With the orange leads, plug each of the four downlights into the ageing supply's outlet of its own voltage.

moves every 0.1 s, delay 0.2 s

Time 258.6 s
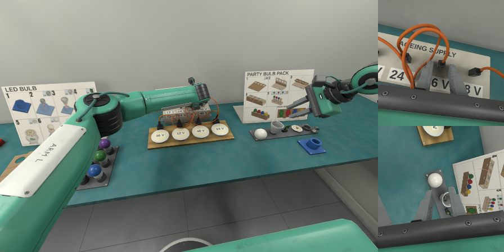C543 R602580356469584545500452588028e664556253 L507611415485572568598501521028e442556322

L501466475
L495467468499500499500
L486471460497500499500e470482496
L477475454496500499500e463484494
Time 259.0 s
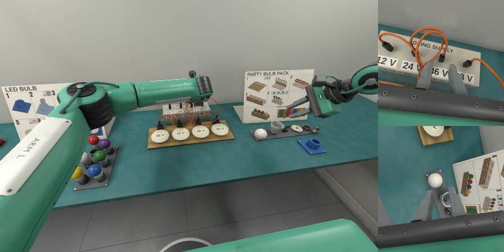C543 R602580356469584545500452588028e663556253 L507597404485572568598500521028e434546321

L472477450495500499500e459483491
L470477447494499499500e460484489
L469478446494499499500
L471480449495500499500
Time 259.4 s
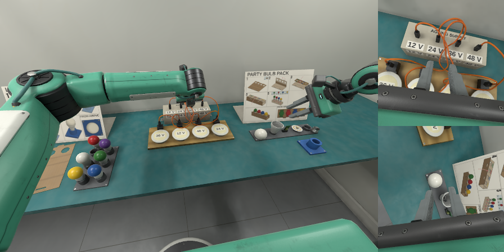C543 R602580356469584545500452588028e664556253 L497586383487577563598500521028e417538317

L475483457496500499500
L482489469496500500500
L491494484
L496498494
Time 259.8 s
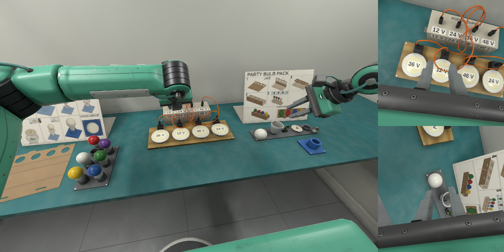C543 R602580356469584545500452588028e664556253 L487579365488580558598500521028e403533312

L498499498
L499499498
hold
hold
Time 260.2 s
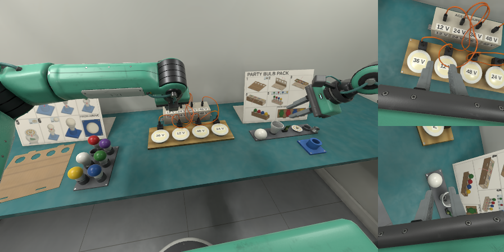C543 R602580356469584545500452588028e664556253 L486579364487581557598500521028e402533311

hold
hold
hold
hold
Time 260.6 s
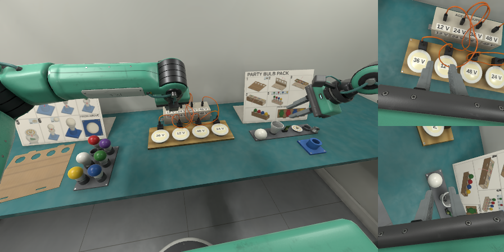C543 R602580356469584545500452588028e664556253 L486579364487581557598501521028e402533311

hold
hold
hold
hold
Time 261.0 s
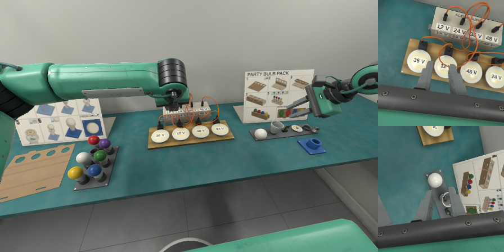C543 R602580356469584545500452588028e664556253 L486579364487581557598501521028e402533311

done
